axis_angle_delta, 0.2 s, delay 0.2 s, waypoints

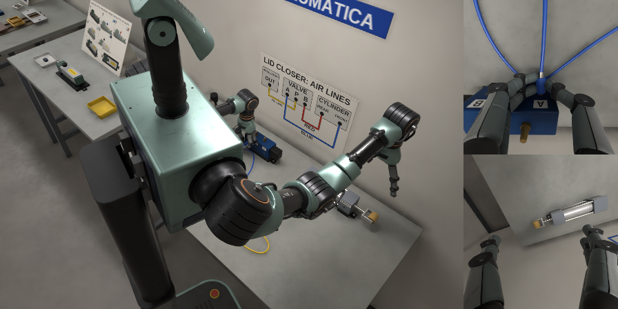R 619 -146 302, 0 0 -100, 0 100 0, 126, tips 0 -75 146, 12 74 147, -12 74 147. L 465 386 57, -2 -1 -100, -23 97 0, 9, tips 0 13 145, 12 -13 146, -12 -12 146. Base. Camera -118 -566 1173, 33 60 -73, 88 -48 -1

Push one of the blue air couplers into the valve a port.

right position: 0.2 0.0 -0.1
left position: 1.3 0.4 0.1; rotation: 0.32 -0.95 0.07 0.7; gripper: 0.0; thumb: 0.0 -2.7 -1.5; index: 0.0 2.4 -1.2; middle: 0.0 2.1 -1.0
base: 0.0 0.0 0.0
